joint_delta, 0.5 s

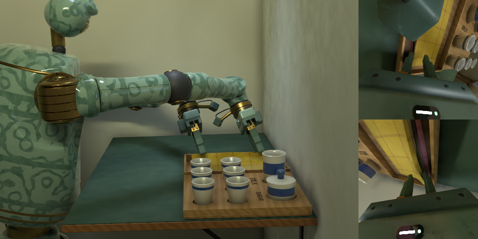R joints 107 -8 -113 34 -138 112 18, 696 -123 47, 18 -53 -83, 26 84 -48, 26. L joints 85 16 -73 97 97 -83 86, 528 -74 48, 11 -52 -84, -27 -83 48, 26. Torso joints 192. Base. Camera 56 -1489 467, 27 94 -21, 96 -28 -4

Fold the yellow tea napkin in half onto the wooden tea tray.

R511508518514509492509500 L524500491501518473517500 B500500500
